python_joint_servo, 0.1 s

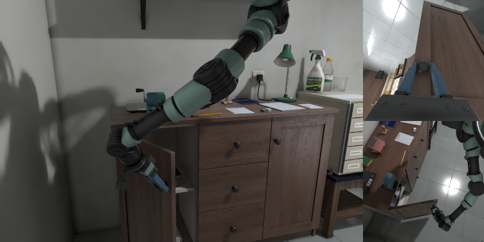R joints 96 -59 -69 58 -106 -78 128, 324 195 225, -10 -60 -79, 99 -16 0, 35. Torso joints 559. Camera -125 803 637, 50 -83 -25, -86 -51 -1
arm.servo_j([1.678, -1.036, -1.213, 1.006, -1.850, -1.370, 2.232])
arm.gripper.move(0.035)
torso.move(0.559)

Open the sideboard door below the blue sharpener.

arm.servo_j([1.679, -1.036, -1.218, 0.997, -1.849, -1.364, 2.231])
arm.gripper.move(0.047)
